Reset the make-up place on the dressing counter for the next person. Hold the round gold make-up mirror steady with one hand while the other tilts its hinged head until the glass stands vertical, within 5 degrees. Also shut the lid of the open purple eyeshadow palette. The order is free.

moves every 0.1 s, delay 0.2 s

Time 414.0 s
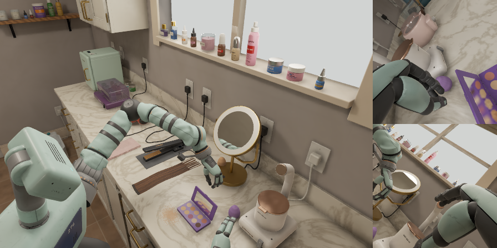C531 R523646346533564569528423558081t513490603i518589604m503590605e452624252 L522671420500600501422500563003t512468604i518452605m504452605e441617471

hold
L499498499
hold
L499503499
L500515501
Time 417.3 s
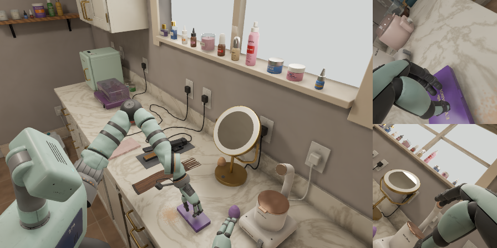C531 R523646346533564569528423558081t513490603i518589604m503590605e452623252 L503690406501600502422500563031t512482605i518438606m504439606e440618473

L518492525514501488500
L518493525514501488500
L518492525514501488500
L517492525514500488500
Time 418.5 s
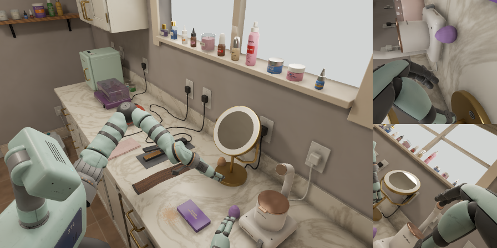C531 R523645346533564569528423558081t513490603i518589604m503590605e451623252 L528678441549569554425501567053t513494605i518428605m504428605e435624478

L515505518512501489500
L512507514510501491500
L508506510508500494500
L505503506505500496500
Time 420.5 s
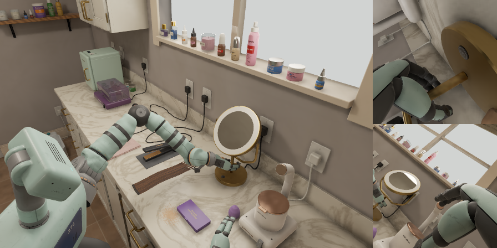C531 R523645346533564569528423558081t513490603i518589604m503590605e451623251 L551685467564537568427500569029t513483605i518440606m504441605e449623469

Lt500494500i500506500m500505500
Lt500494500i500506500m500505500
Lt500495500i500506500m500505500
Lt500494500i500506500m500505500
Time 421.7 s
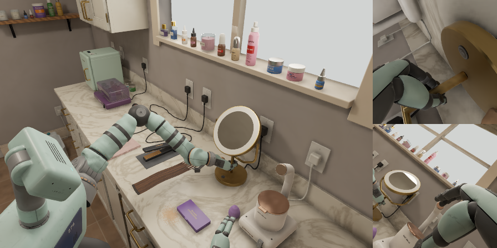C531 R523645346533564569528423558081t513490603i518589604m503590605e451623251 L551685467564537567427500569000t513465604i518454606m504459604e449623469

R497499503 L495497495i496532479m501508495
R495500510 L491497489500501499500t506465474i496532479
R493502519 L485497482
R491503528 L480497475501502500500
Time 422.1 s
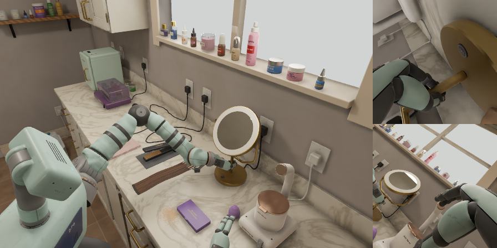C531 R522646348533564569528423558081t513490603i518589604m503590605e452624252 L550685466564537567427500569000t513462603i518456605m504465600e448623469

R489504535 L478497471
R488505540 L478497470500502501500
R487506544 L477497470500502501500
R486506546 L476498471501502500500t507464473i496531480
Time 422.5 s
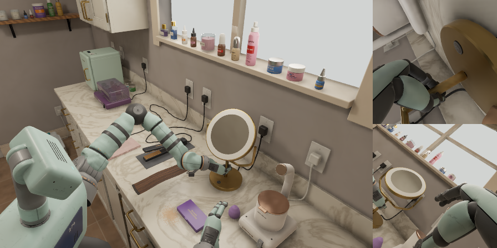C531 R519648362533565569528424558081t513490603i518589604m503590605e457630256 L543685459565537567428501570000t513463603i518456605m504466600e445623472

R486505546 L478498474500502500500
R486505546 L479499475500502501500
R486505545 L480500477
R486505544501499500500 L482501479500502501500
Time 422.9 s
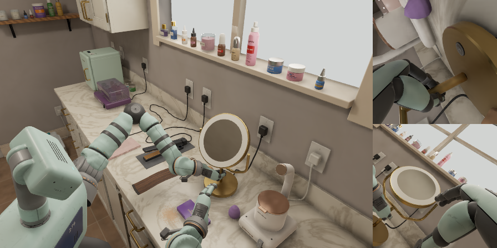C531 R514651384533565569528424558081t513490603i518589604m503590605e466646269 L536684449567536565430501571000t513462603i518456606m504466600e443623473

R487504541 L485501483
R489504537 L492498491
R491503531 L496498496
R493502523
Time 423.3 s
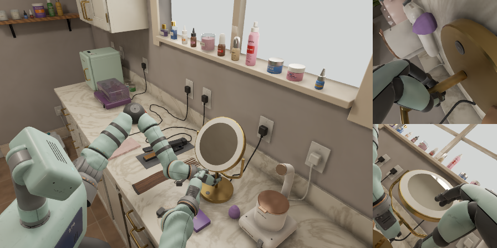C531 R509654403532564569528424558081t513490603i518589604m503590605e470655287 L531685443567537564431501572000t513462602i518456606m504466600e442623473

R494500513
R496499504
hold
hold
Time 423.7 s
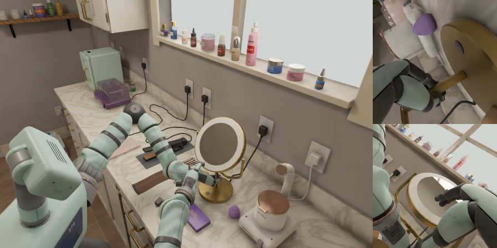C531 R507656413532564569528424558081t513490603i518589604m503590605e471658297 L531685443567537564431501572000t513462602i518456606m504466600e442623473

hold
L497497498
hold
R498498497
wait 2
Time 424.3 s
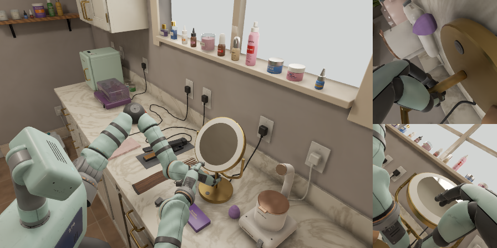C531 R507656412532564569528423558081t513490603i518589604m503590605e471658298 L531685443568537564431501573000t513462602i518456606m504466600e442623473

R498498499
hold
R500500500
R504503502
R508506504
R513509506 Lt506465474m500504498
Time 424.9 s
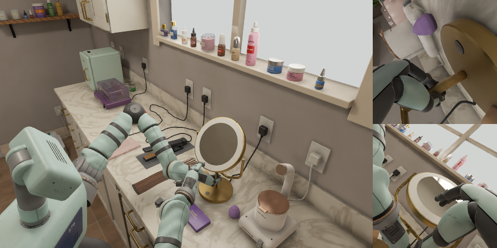C531 R508656412532564569528423558081t513490603i518589604m503590605e471658297 L531685443568537564431501573000t513462602i518456606m504466600e442623473

R514511507
R512511508
R510510508
R509510507
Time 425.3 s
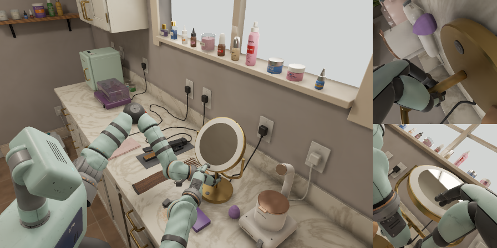C531 R514661415532564569528423558081t513490603i518589604m503590605e470659302 L531685443567537564431501573000t513462602i518456606m504466600e442623473

R510512508
R511511510
R510510511m498499501
R510508511m497498501
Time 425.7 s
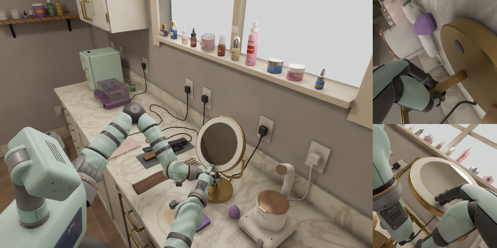C531 R518665419533563570527423557081t513490603i518589604m505591604e470659307 L531685444567537564431501572000t514462602i518456606m504466600e442623473

R510507510
R509505509m497498502
R507503507m497498502
R505501505
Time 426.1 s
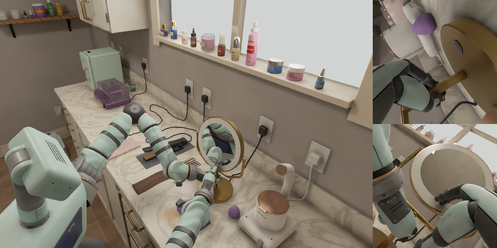C531 R524669423533563570527422557081t513490603i518589604m504591604e468656315 L531685444567537564431501572000t514462602i518456606m504466600e442623473

R502500503
hold
Rm497503500
R499501499m497504500
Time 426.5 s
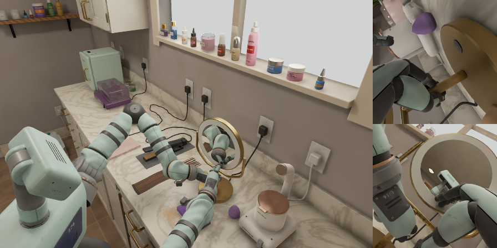C531 R527670426533563570527422557081t513490603i518589604m504587606e467653321 L531685444567537564431501572000t514462602i518456606m504466600e442623473

hold
Rm497505499
hold
Rm496506499 Lt505465475m500504497
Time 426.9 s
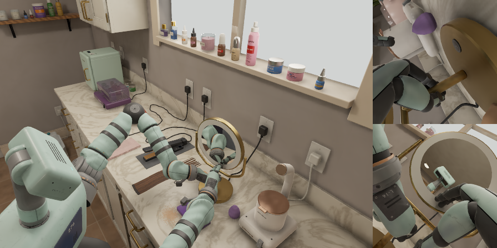C531 R527670426533563570527423557081t513490603i518589604m504587606e467653321 L531685444567537564431501572000t514462602i518456606m504466600e443623473

hold
Rm496506499
Rm496507499
hold
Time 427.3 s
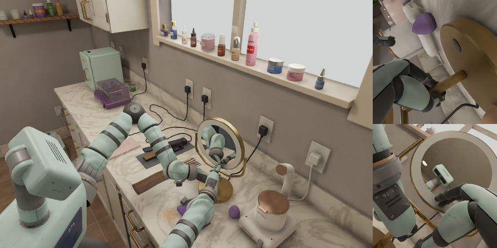C531 R527670426533564570527423558081t513490603i518589604m503588606e467653321 L531685444567537564431501572000t514462602i518456606m504466600e443623473

hold
Rm497508499
hold
R495499497 Lt502475486i497522489m500503498
R488497489m497509498 Lt500494497i499506498m500501499
R481492477 Lt500501500i500500499m500499500
R480487463m501499500 Lt500501500i500500499m500498500
R485483454m502495501 Lt500501500i500499499m500498500
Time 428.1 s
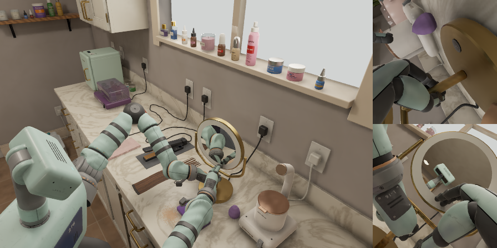C531 R525670424533564569527423558081t513490603i518589604m501594605e468655317 L531685444567537564431501572000t514462602i518455606m504466600e442623473

R494482451m503494501 Lt500502500i500498500m500497501
R501482451 L495497495500500501500t499508501i500493500m500488503
R504481451 L487497487497501503500t499517501i500488500m500481503
R506480450 L479497480494501506500t498524501i500485500m500471503
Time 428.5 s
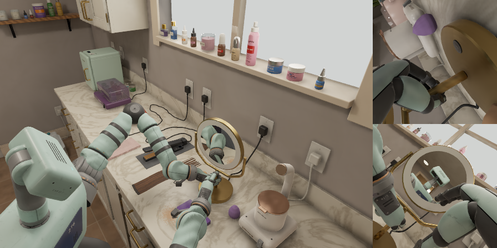C531 R520664406533564569528423558081t513490603i518589604m503592605e471658295 L531685443567537564431501573000t514465603i518453605m504464600e442623473

R505480450 L476497478491501510500t499528499i499483500m499471499
R504481451 L479498481489501512500t500520500i499482500m499475500
R505484457 L485500485488501513500t500516500i500482500m499484501
R505486465 L490501488488500514500i500487499m500492501
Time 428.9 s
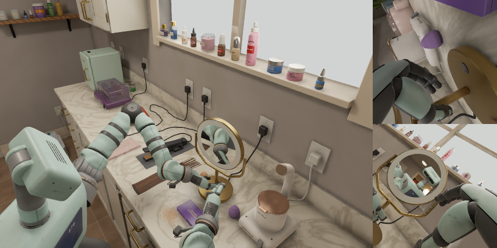C531 R523656385533564569528423558081t513490603i518589604m504590605e469645276 L524685436564549559432500573040t512488604i518437606m504434604e439623476

R503489473 L491501490487500514500t500504500
R501492481 L491501490487501514500i500497500
R499495491 L490501489487501513500
L491501490488501513500
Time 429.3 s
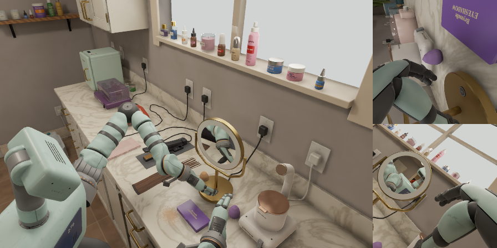C531 R525650369533564570528423558081t513490603i518589604m504590605e463632266 L518687430552571548432500574072t512504604i518419605m503418605e436624478

L492504492489501512500
R499499499 L493508493491500510500
L496514496495500506500
L501517502
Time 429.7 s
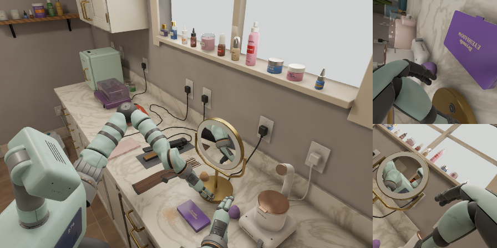C531 R526649367532564569528423558081t513490603i518589604m504590605e462631265 L514689426537587532434500575073t513503604i518418606m503418605e435625479

L507514509500501500500e508499496
L511509516e506501497
L516504522500501499500
L519499524500502499500
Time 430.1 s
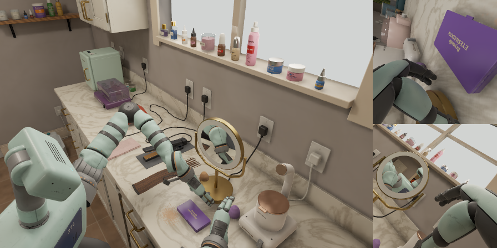C531 R526650366532564569528423558081t513490603i518589604m504590605e462630265 L515696426532591528434500575073t513503604i518418606m503418605e437624477

L521499528500502500500m498503501
L522499529t497498501m498504501
L523499529501501500500
L522499528501501499500t496497501m497506502
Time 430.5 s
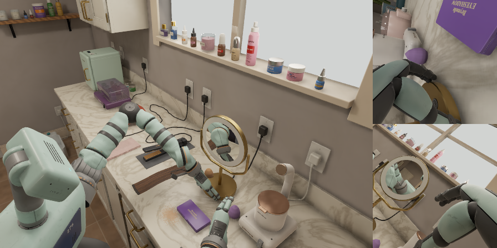C531 R525649366532564570528423558081t513490603i518589604m504590605e462630265 L523698436533591526437501577076t515505604i518418606m506415604e439623476

L519499526500501499500t497494501i500502500m496504501
L516499522t498485502i500508501m497506501
L512499517t499474501i499515501m497510500
L509499511t499468499i499518501m497514500
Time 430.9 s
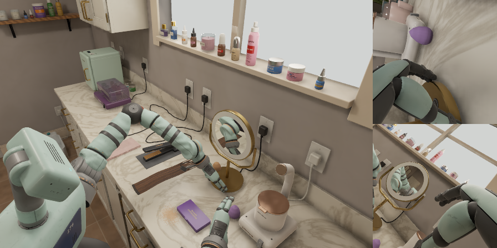C531 R526649366532564569528423558081t513490603i518589604m504590605e462630265 L532697447534591526439501579076t515505605i518418606m507414605e442624474

L505499506t498472499i499512500m497516500
L502499503500500499500t497477499i499507500m498518500
Lt497481500i499503500m499514501
Lt496485500i499500500m499512501
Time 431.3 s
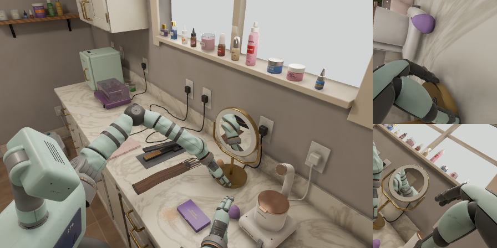C531 R525649366532564569528423558081t513490603i518589604m504590605e462630265 L536697451534591526439500579065t516498606i518429607m505412605e444625473

Lt495490500i500497500m500510501
L499499500500500500500t495492500i500497500m500513501
R499499502 Lt494493500
L498499500t494495500
